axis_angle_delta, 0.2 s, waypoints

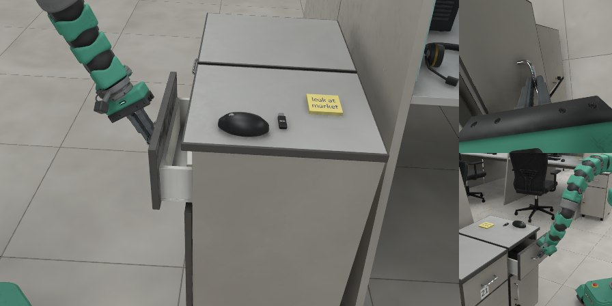R 636 2 586, 27 -47 -84, -60 60 -53, 9. Camera 116 -801 1263, 56 56 -61, 73 -68 4

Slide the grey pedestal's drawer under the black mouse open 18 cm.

position: -3.2 3.1 0.0; rotation: -0.18 0.93 0.33 0.5; gripper: 0.0
